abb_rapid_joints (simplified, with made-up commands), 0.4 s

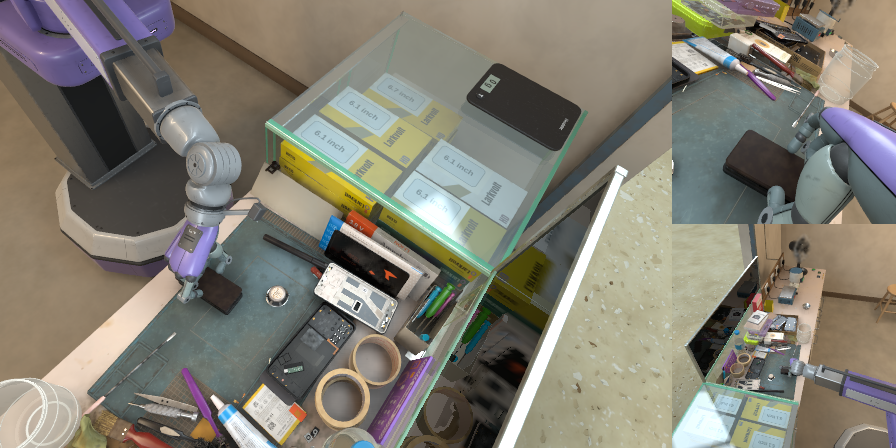R joints 13 85 104 -37 -66 86, 684 -238 788, 21 -1 -98, 9 -100 3, 20, tips 17 19 106, 17 76 105, 7 32 73, -8 29 67, -16 31 59. Torso joints 529. Camera 955 -372 1498, -20 47 -86, 80 59 13
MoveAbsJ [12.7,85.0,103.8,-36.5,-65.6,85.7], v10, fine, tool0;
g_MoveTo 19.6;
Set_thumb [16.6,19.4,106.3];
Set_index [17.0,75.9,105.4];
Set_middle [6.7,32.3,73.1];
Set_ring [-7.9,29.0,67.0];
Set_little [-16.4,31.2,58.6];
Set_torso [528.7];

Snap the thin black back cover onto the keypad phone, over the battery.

MoveAbsJ [12.9,84.3,107.0,-36.1,-65.2,86.3], v40, fine, tool0;
g_MoveTo 4.5;
Set_thumb [16.6,23.7,105.2];
Set_index [17.6,70.8,103.9];
Set_middle [6.6,31.8,73.9];
Set_ring [-8.2,29.1,64.9];
Set_little [-15.8,31.2,59.6];
